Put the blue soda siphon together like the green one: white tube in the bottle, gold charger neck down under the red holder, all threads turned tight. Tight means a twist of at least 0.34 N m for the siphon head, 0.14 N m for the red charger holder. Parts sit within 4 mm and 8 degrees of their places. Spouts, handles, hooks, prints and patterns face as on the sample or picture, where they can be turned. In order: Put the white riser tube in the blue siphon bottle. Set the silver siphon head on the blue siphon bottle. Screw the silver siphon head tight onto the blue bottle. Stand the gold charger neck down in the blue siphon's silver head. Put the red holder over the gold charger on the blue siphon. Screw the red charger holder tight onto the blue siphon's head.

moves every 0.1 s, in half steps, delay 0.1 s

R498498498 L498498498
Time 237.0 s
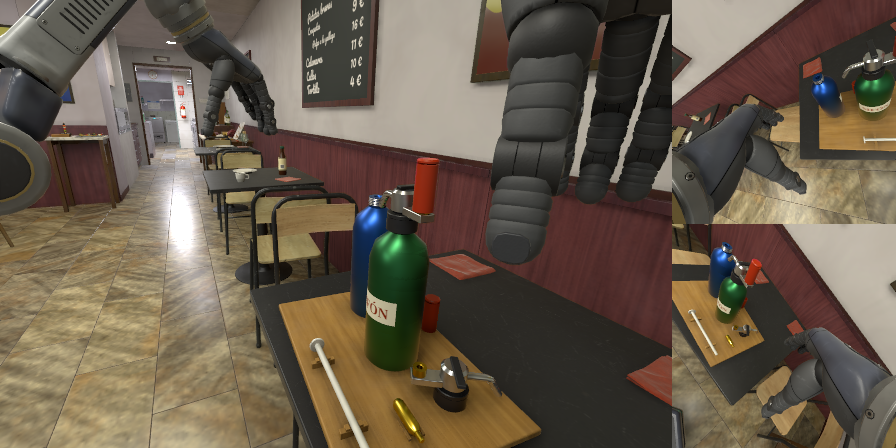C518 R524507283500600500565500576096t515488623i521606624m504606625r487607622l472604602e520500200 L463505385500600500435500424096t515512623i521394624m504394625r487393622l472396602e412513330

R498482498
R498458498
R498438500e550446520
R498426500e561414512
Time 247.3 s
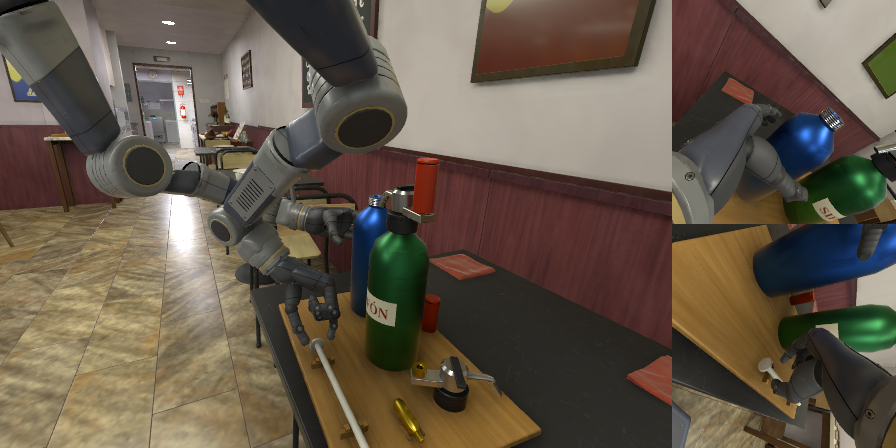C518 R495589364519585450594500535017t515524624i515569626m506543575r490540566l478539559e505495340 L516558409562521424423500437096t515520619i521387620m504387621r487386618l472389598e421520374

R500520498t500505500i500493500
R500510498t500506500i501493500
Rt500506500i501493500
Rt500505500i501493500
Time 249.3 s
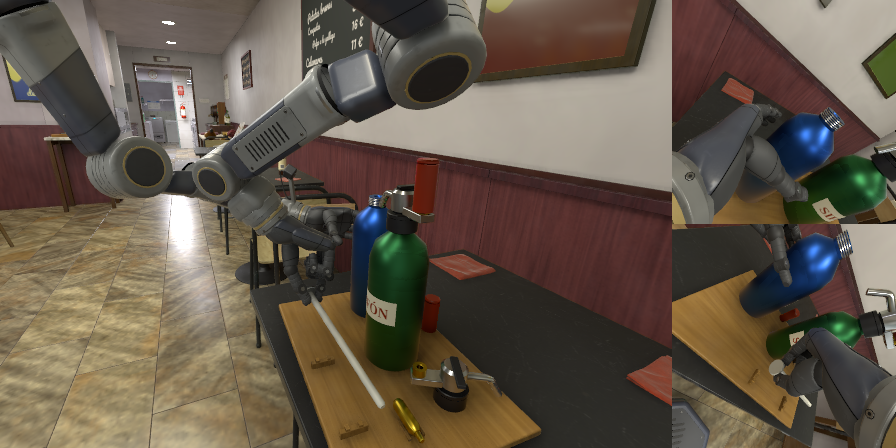C518 R492567366513596475589500546000t515535624i517555626m506543564r490541557l478541552e523481337 L516558409562521424423500437096t515520619i521387620m504387621r487386618l472389598e421521374

R482404511529486517500t502518493i502481491m500501499r500501499e544450472
R480404514527486518500i500480491m500501499r499501499e543452468
R482404513528486520500e540452463
R484406515528486520500t504517494r500501499e541454456
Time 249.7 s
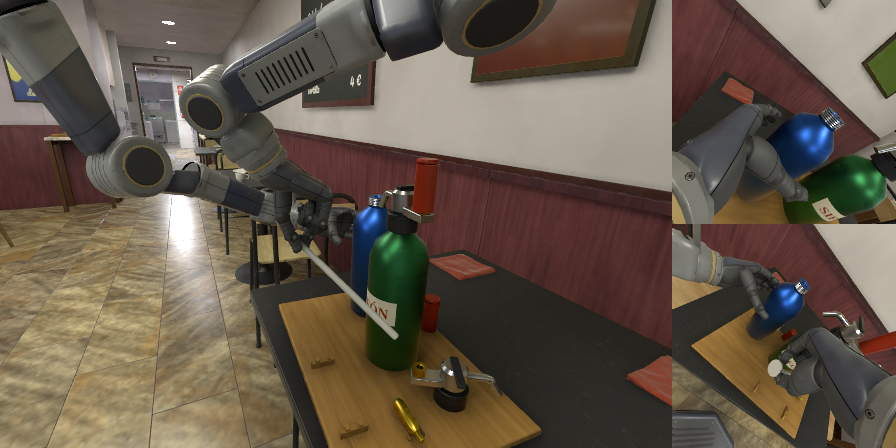C518 R488545369502600498583500556000t515537624i522554626m506545563r490542556l478542551e534470330 L516558409562521424423500437096t515520619i521387620m504387621r487386618l472389598e421520374

R487408517528486520500e540454450
R489410520526484522500i503481492e538460439
R494412521524484522500e538466428
R500414522524484522500e537468419
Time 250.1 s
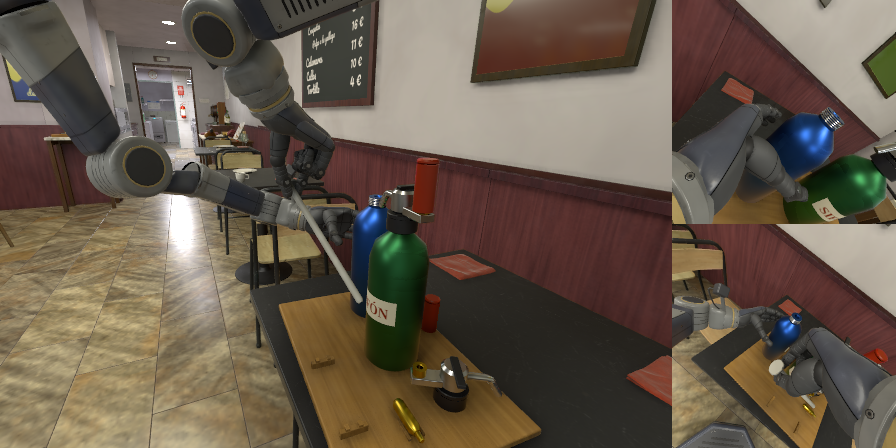C518 R485524374485597518576500565000t515535624i516554626m506545563r490543556l478542551e542460319 L516558409562521424423500437096t515520619i521387620m504387621r487386618l472389598e421520374

R508414525524482522500t504516495i503484494e533470407
R515418530522480523500t503518494i503482493e526476404
R524424532520480523500t503519493i503481492e517480400
R534428535518478523500e510480405
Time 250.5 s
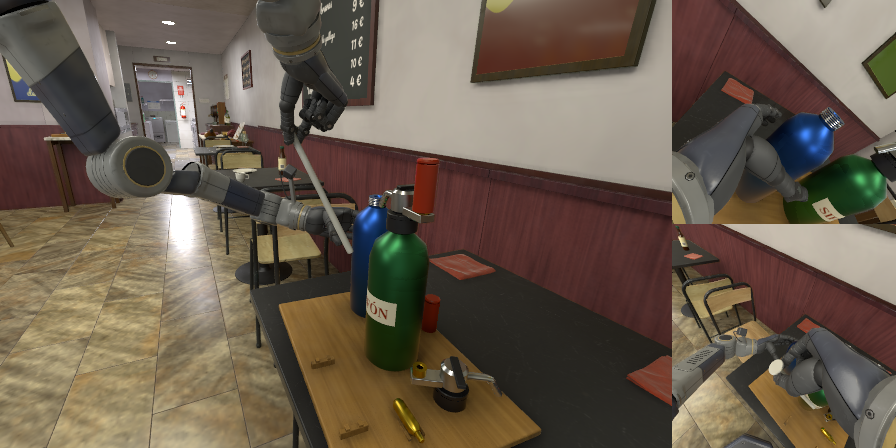C518 R486505381466589531567500575000t516535624i516554626m506545563r490543556l478542551e549453300 L516558409562521424423500437096t515520619i521387620m504387621r487386618l472389598e421520374

R547432536516476524500e505476412
R558438539516476524500t504517494i498480491e497474436 L498498498
R563448538514478522500e497488458
R567456537511480518500e498536478
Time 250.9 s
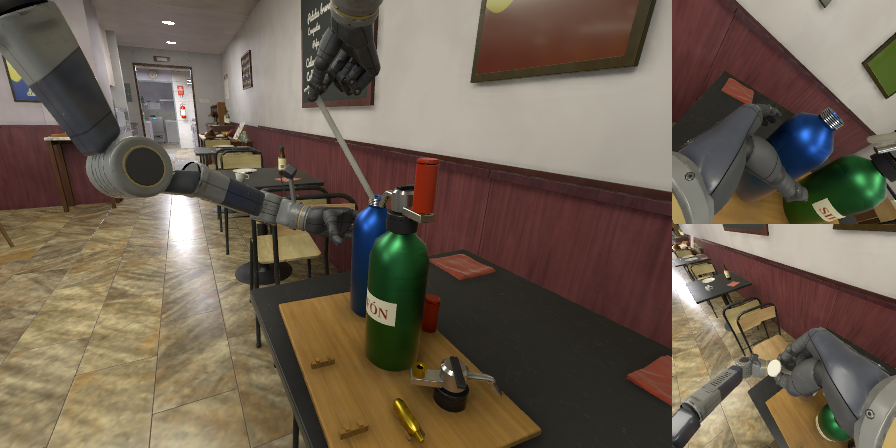C518 R495490389445577533552501585000t515537624i522554626m506545563r490543556l478542551e550447282 L516558409562521424423500437096t515520619i521387620m504387621r487386618l472389598e421520374

R572460538511478518500t505515495i503485494e500598502
R578468537510472521500t504510497i502490497
R577478535508470521500t503509497i501492497
R568484531507472519500
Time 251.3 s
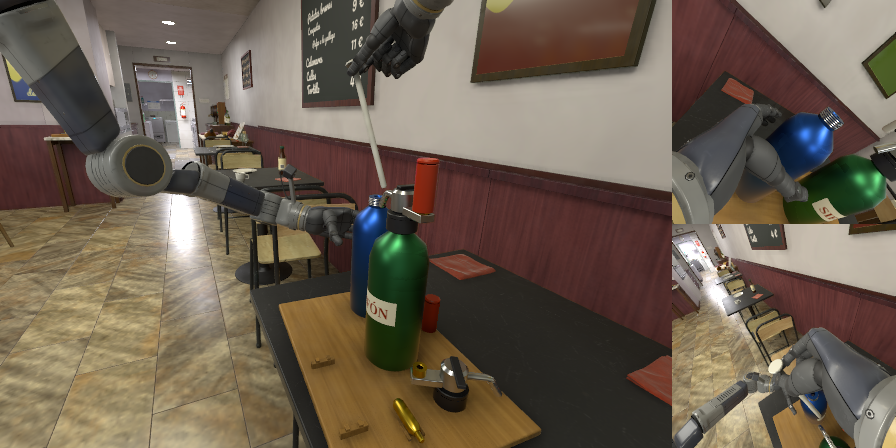C518 R512481397429565528537501593000t517535624i517554626m506545563r490543556l478542551e550463282 L516558408562521424423500437096t515520619i521387620m504387621r487386618l472389598e421520374

R548494522507478515500t501509498
R524506512504486511500t501509497
R507510503503492506500
hold
